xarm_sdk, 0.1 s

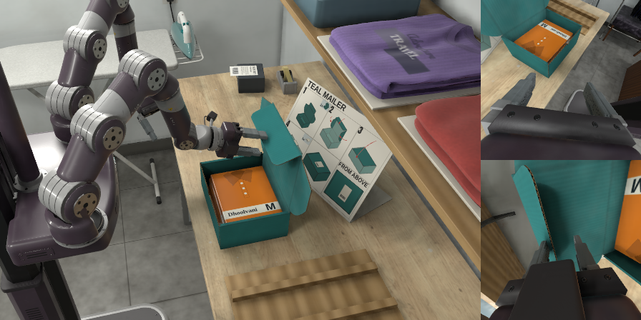R 561 31 266, 95 0 -32, -32 -1 -95, 51. L 319 247 198, 36 -71 -61, -90 -43 -3, 94. Base. Camera 233 -1045 1186, 18 73 -66, 97 -24 0
right.set_servo_cartesian([561.3, 30.8, 265.7, -108.6, -0.3, -89.7])
right.set_gripper_position(460)
left.set_servo_cartesian([319.1, 247.1, 197.9, -177.1, -52.6, -66.6])
left.set_gripper_position(850)
base.move(0.0, 0.0, 0.0)

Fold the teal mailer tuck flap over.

right.set_servo_cartesian([541.6, 10.2, 266.8, -113.0, -0.2, -89.8])
right.set_gripper_position(461)
left.set_servo_cartesian([320.9, 247.3, 197.2, -177.1, -52.5, -66.6])
base.move(-0.1, -0.1, 0.0)
